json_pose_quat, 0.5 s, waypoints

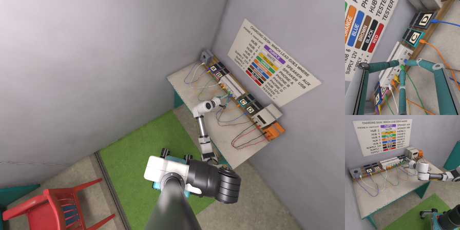R 655 -285 144, 65 -62 -43, -31 30 -90, 19, tips 0 -16 199, 14 8 200, -14 8 199. Base. Camera 33 15 1142, 35 9 -93, 24 -97 0
{"arm": {"position": [0.655, -0.285, 0.144], "rotation": [0.208, -0.331, 0.780, -0.489], "gripper": 0.019, "thumb": [0.000, -0.016, 0.199], "index": [0.014, 0.008, 0.200], "middle": [-0.014, 0.008, 0.199]}, "base": [0.000, 0.000, 0.000]}

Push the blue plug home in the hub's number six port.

{"arm": {"position": [0.653, -0.285, 0.144], "rotation": [0.210, -0.329, 0.781, -0.487], "thumb": [0.000, -0.016, 0.200], "index": [0.014, 0.008, 0.199]}, "base": [0.026, 0.026, 0.000]}
